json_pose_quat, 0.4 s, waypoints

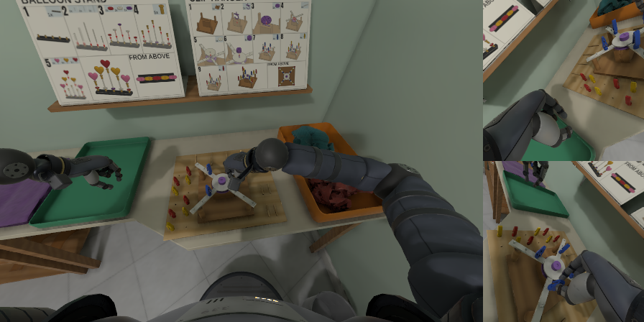R 437 22 182, 1 1 -100, 68 73 1, 0, tips 15 37 124, 16 58 125, 6 45 63, -10 43 56, -22 42 51. L 425 421 190, 0 0 -100, -93 37 0, 8, tips 15 -31 124, 16 -63 126, 6 -44 74, -10 -40 66, -22 -39 60. Base. Head 0 49. Camera 128 0 636, 66 0 -75, 0 -100 0
{"right": {"position": [0.437, 0.022, 0.182], "rotation": [0.002, 0.367, 0.930, 0.006], "gripper": 0.000, "thumb": [0.015, 0.037, 0.124], "index": [0.016, 0.058, 0.125], "middle": [0.006, 0.045, 0.063], "ring": [-0.010, 0.043, 0.056], "little": [-0.022, 0.042, 0.051]}, "left": {"position": [0.425, 0.421, 0.190], "rotation": [0.001, -0.563, 0.827, -0.001], "gripper": 0.008, "thumb": [0.015, -0.031, 0.124], "index": [0.016, -0.063, 0.126], "middle": [0.006, -0.044, 0.074], "ring": [-0.010, -0.040, 0.066], "little": [-0.022, -0.039, 0.060]}, "base": [0.000, 0.000, 0.000], "head": [0.000, 0.853]}

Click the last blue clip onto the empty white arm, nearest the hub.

{"right": {"position": [0.436, 0.021, 0.170], "rotation": [0.002, 0.370, 0.929, 0.017], "thumb": [0.016, 0.050, 0.119], "index": [0.018, 0.045, 0.120], "middle": [0.006, 0.044, 0.063], "little": [-0.022, 0.042, 0.050]}, "left": {"rotation": [0.001, -0.561, 0.827, -0.001], "ring": [-0.010, -0.040, 0.065], "little": [-0.021, -0.039, 0.060]}}
